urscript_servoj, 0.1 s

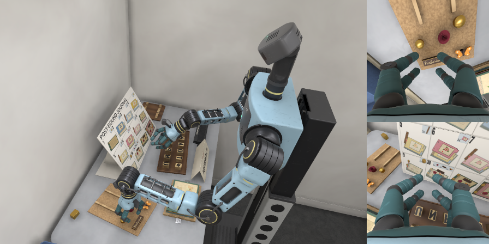R joints -1 24 -34 118 1 -56 114, 482 -82 149, 71 27 -65, 36 -93 0, 16, tips 19 -16 131, 19 16 131, -19 16 131, -19 -16 131. L joints 20 11 -7 82 12 -101 65, 491 266 73, -1 2 -100, -51 -86 -1, 34, tips 18 25 131, 19 -25 131, -19 -25 131, -19 25 131. Torso joints 761. Base. Camera 254 830 1083, 9 -76 -64, -98 -19 9
servoj([-0.0140, 0.4201, -0.5916, 2.0615, 0.0261, -0.9838, 1.9903]) # right
rq_move(218) # right
set_thumb([0.019, -0.016, 0.131]) # right
set_index([0.019, 0.016, 0.131]) # right
set_middle([-0.019, 0.016, 0.131]) # right
set_ring([-0.019, -0.016, 0.131]) # right
servoj([0.3444, 0.1923, -0.1235, 1.4372, 0.2105, -1.7659, 1.1258]) # left
rq_move(178) # left
set_thumb([0.018, 0.025, 0.131]) # left
set_index([0.019, -0.025, 0.131]) # left
set_middle([-0.019, -0.025, 0.131]) # left
set_ring([-0.019, 0.025, 0.131]) # left
set_torso([0.761])
set_base([0.000, 0.000, 0.0000])

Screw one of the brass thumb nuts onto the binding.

servoj([-0.0150, 0.4210, -0.5915, 2.0629, 0.0263, -0.9833, 1.9904]) # right
set_middle([-0.019, 0.016, 0.132]) # right
servoj([0.4473, 0.1417, -0.0718, 1.2463, 0.1412, -1.7606, 1.3244]) # left
set_ring([-0.019, 0.026, 0.131]) # left
set_base([0.000, 0.000, -0.0001])
